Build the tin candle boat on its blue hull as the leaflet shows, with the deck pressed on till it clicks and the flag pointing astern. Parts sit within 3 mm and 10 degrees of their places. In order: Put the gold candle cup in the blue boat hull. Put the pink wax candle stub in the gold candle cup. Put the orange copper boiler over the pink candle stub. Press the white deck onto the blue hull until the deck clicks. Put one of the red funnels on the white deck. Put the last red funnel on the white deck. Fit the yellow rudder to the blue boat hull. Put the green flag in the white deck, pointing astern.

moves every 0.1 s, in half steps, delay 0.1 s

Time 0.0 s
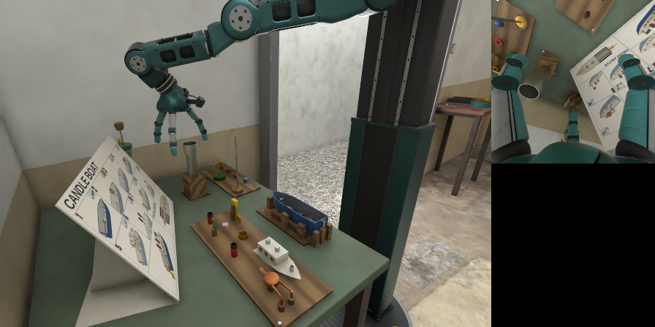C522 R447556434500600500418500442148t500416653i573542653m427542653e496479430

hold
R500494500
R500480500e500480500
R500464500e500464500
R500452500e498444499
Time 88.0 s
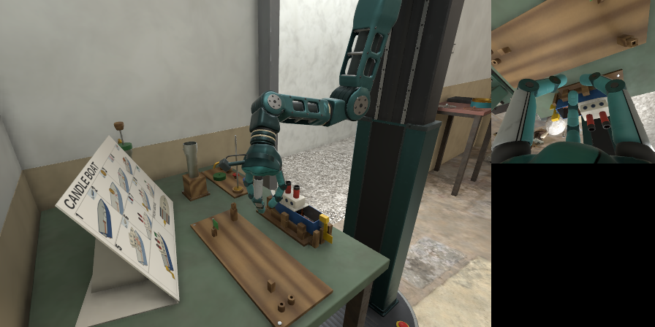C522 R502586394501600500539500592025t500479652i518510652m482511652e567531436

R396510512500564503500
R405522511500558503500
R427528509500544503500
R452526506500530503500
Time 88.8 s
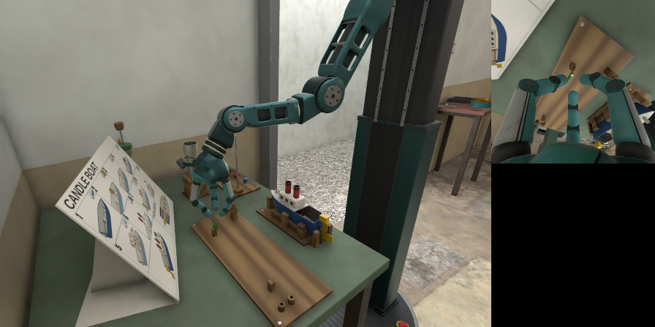C522 R476592397500600499582500558025t500479652i518510652m482511652e551524431

hold
hold
hold
R500510500
R500518497
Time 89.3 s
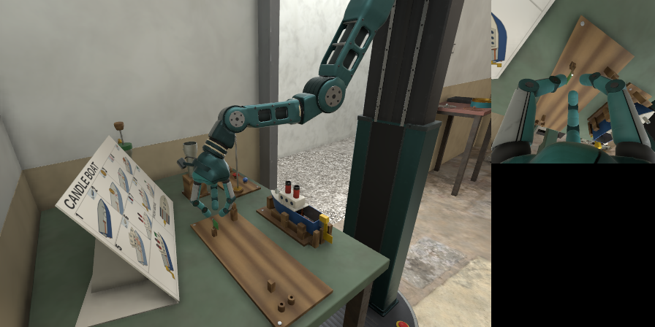C522 R476593397500600499581501558025t500479652i518510652m482511652e551524431

R498524496
R498526496500502500500
R500524497
R500516500
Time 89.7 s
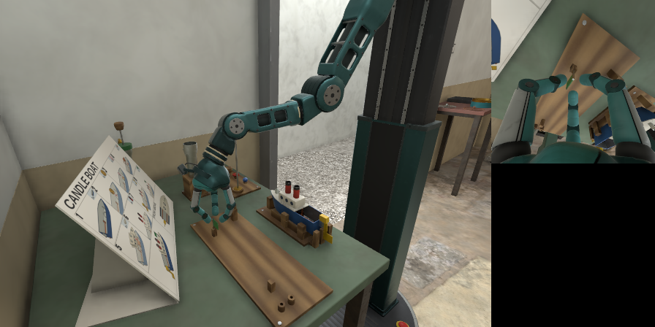C522 R475598396500600500582500557025t500479652i518510652m482511652e549523430

R500510500
R500506500
hold
hold
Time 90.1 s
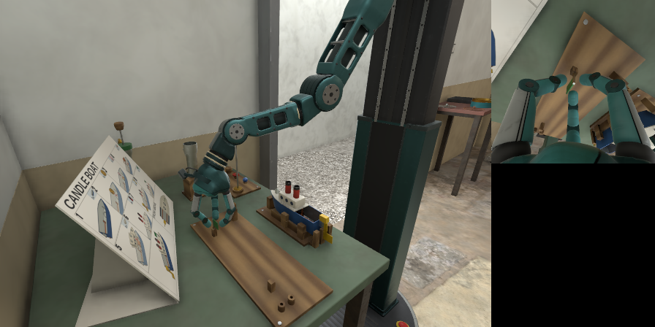C522 R475600396500600500582500557025t500479652i518510652m482511652e549523429

Rt500502500i498499500m502499500
Rt500504500i496498500m504497500
Ri496498500
Rt500504500i496498500m505497500
Rt500504501i496498500m505497500
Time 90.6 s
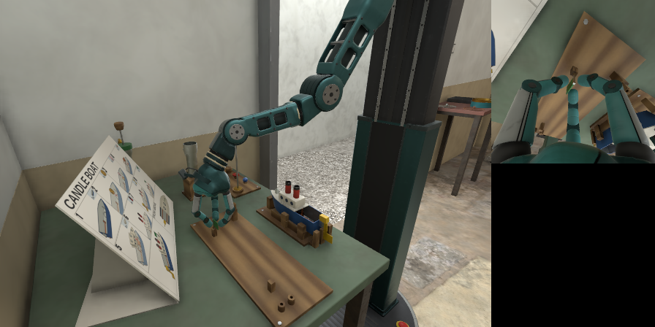C522 R476600396500600500582500557016t500484652i514508652m486508653e549523429

Rt500504501i496498500m505497500
Rt500505500i496497500m505497500
Rt500506500i495497500m505497500
Rt500506500i495497500m505497500
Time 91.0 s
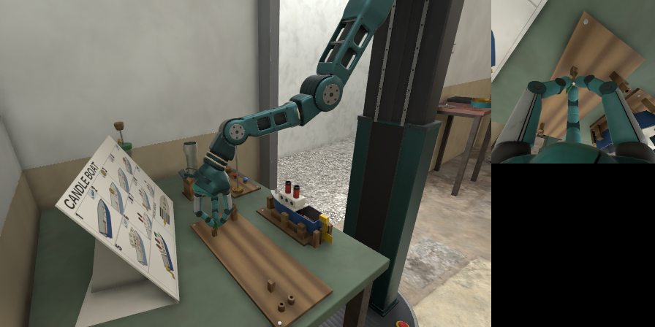C522 R476600396500600500582500557006t500489653i510506653m491505653e549523429

Rt500502498i497498498m503498498
Rt500506496i493496495m508495495
Rt500510493i488493491m512493491
Rt500512493i488493492m512493491
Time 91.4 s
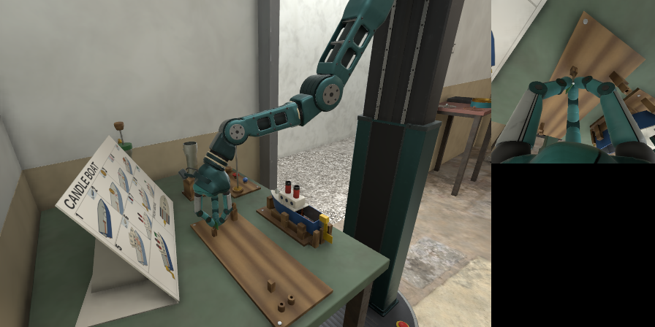C522 R476600396500600500582500557000t500490652i507504651m494503652e549523429

Ri490494494m511493493
R500498500t500511494i490494494
R500488500t500511495
R502476501
R505456504i489493493m512493492
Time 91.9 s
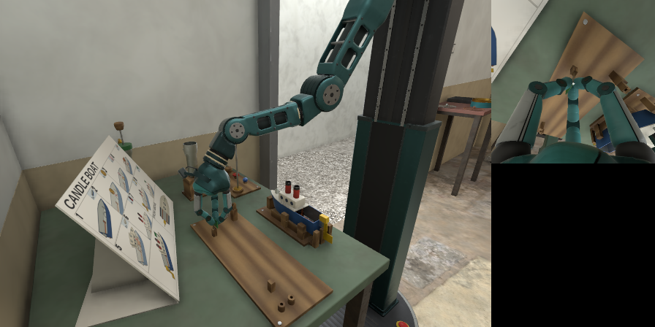C522 R476598396500600499582501557000t500490652i507504651m494503651e550524430

R513438510
R532426520500500500500
R552424534499500502500
R569434544
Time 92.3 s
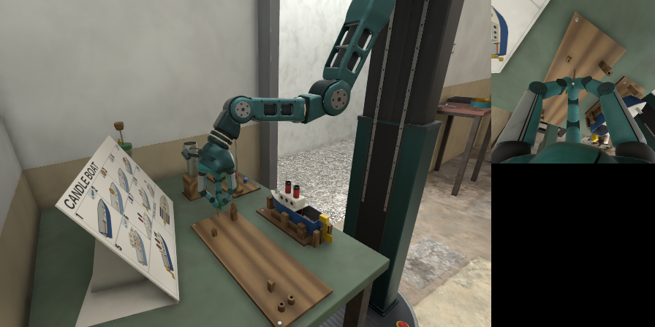C522 R482583400498600499582502557000t500490652i507504651m494503651e559528434

R582450552497500500500
R588470554
R591486556499500502500
R591496556
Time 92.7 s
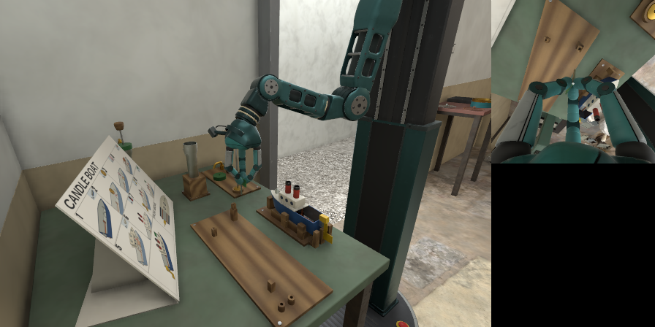C522 R500575412497600497582505557000t500490652i507504651m494503651e578533442

R589502555499502502500
R583506553
R573512547499500502500
R551518532
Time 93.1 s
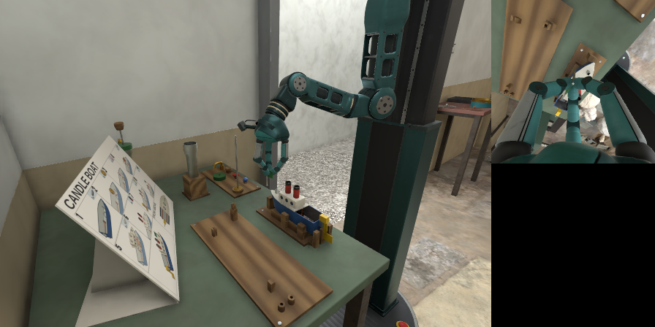C522 R518576423495600496582507557000t500490652i507504651m494503651e599533446

R532520520
R514514508
hold
R500502500
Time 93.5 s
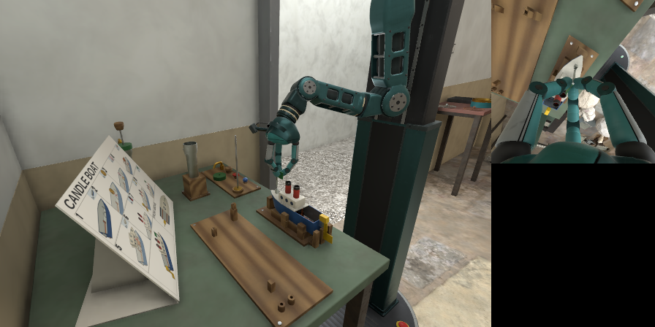C522 R522579425495600496582507557000t500490652i507504651m494503651e604532447

hold
hold
hold
hold
hold
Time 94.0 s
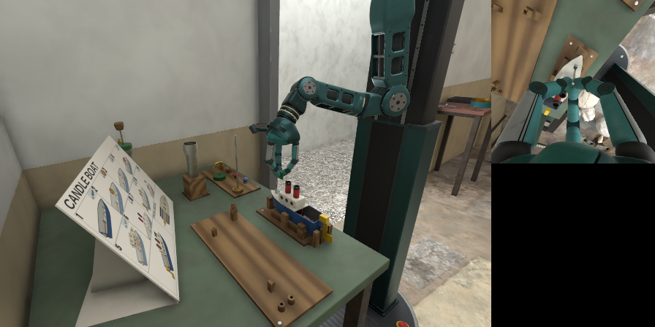C522 R522579425495600496582507557000t500490652i507504651m494503651e604532447

hold
R500502500
R502506501499502502500
R502510501498502503500
R502510501
R500510503
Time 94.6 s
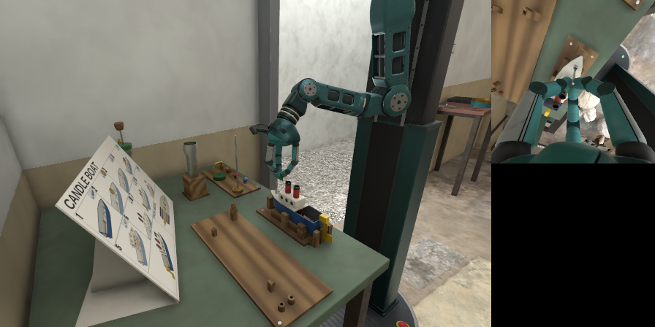C522 R522580425494600495583508556000t500490652i507504651m494503651e605532447

R502510501
R500512500
R500510500
R500510500
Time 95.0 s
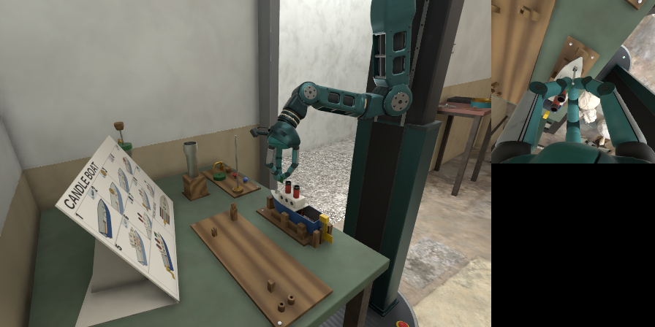C522 R522583426494600495583508556000t500490652i507504651m494503651e606532447

R500510500
R500508500
hold
hold
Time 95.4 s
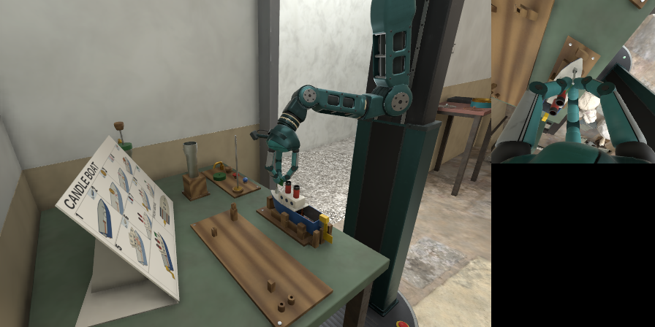C522 R522584426494600495583508556000t500490652i507504651m494503651e606532447

hold
Rt500509495i491495494m510494493
Rt500503497i497499497m502499497
Rt500496499i505503500m494504500
Rt500494500i508504501m491505501
Rt500494501i508505502m491505502
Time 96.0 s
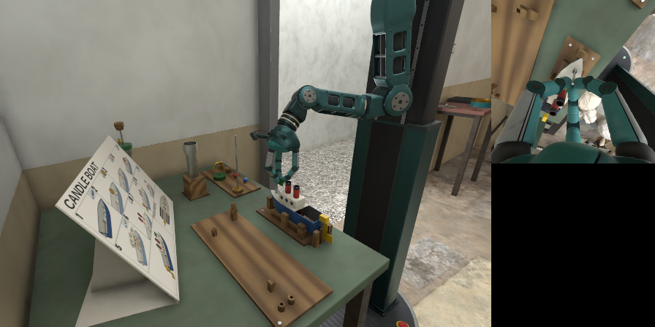C522 R522584426494600495583508556009t500486652i511506651m490506651e606532447

Ri505503502
R500496500t500499500i502501501m498501501
R500488500
R500476500t500494500i505503500m495503500
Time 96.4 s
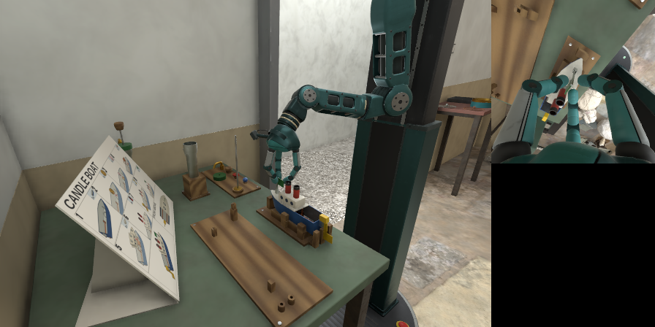C522 R522583426493600495583508556019t500483652i515509652m485509653e606532447

R500462500t500489500i509505500m491505500
R498448499
R497438498
R489434494
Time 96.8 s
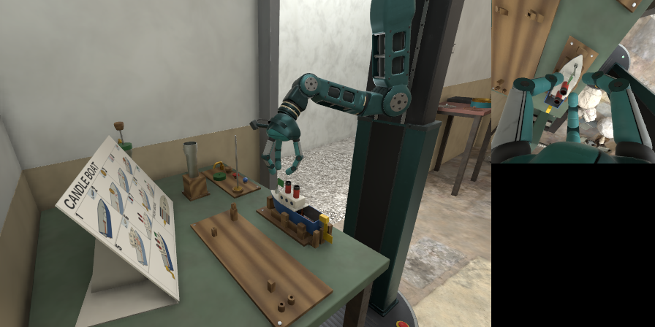C522 R522573426493600495583509556038t500472652i523514652m476514653e604532447

R480438487
R472448481
R466460476
R466474476
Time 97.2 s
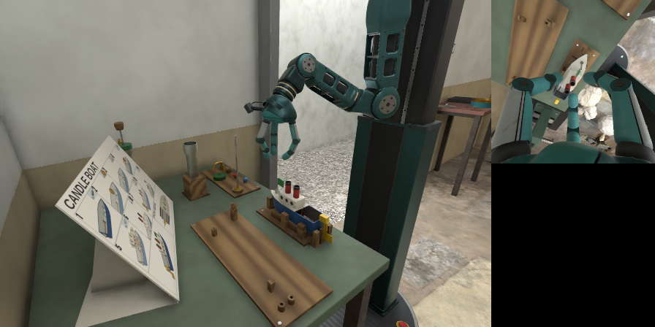C522 R516561422493600495583509556039t500472652i524514652m476514653e593534446

R472486481
R483494486
R492498494
R496498499
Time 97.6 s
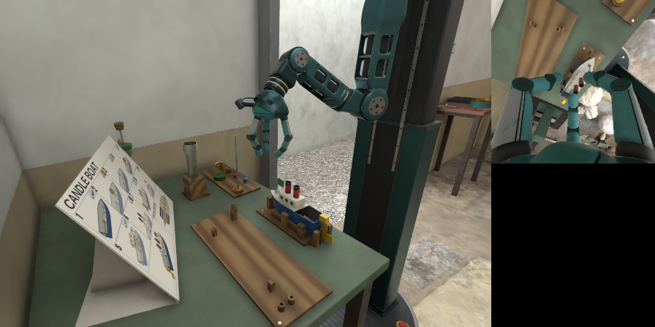C522 R512559419494600495583508556039t500472652i524514652m476514653e587534444

hold
hold
hold
hold
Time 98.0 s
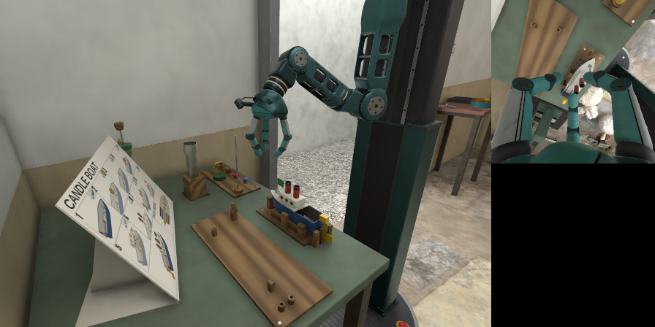C522 R512559419494600495583508556039t500472652i524514652m476514653e587534444

hold
hold
hold
hold
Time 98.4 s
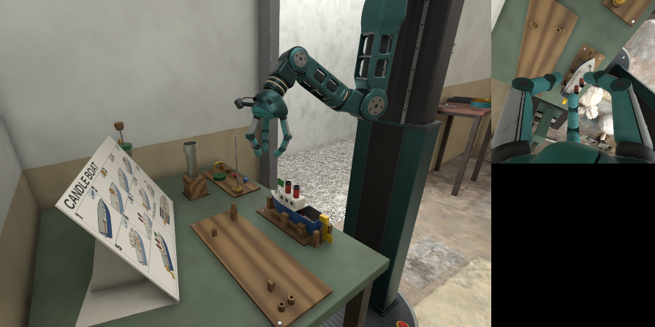C522 R512559419493600495583508556039t500472652i524514652m476514653e587534444

done
